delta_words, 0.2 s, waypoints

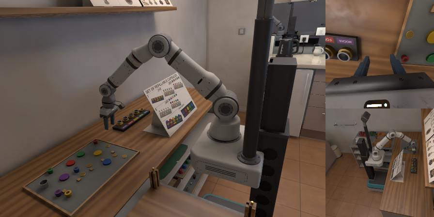R -349 541 1043, -15 99 5, -32 0 -95, 52. Base. Camera 625, -3 40 91, 100 8 0

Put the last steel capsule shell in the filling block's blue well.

R left 25 up 1 near 54 ccw 1 tipleft 2 B500500500
